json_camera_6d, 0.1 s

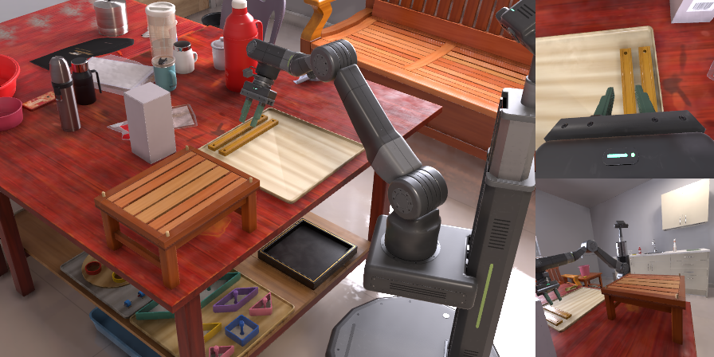R -64 -190 2238, -36 93 10, -77 -36 54, 38. Base. Camera 1201, -1 -82 -57
{"arm": {"position": [-0.064, -0.190, 2.238], "rotation": [-0.533, -0.117, -0.838, -0.765, -0.356, 0.536], "gripper": 0.038}, "base": [0.000, 0.000, 0.000]}

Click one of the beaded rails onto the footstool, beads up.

{"arm": {"position": [-0.063, -0.191, 2.252], "rotation": [-0.528, -0.118, -0.841, -0.766, -0.362, 0.531], "gripper": 0.038}, "base": [0.000, 0.000, 0.000]}
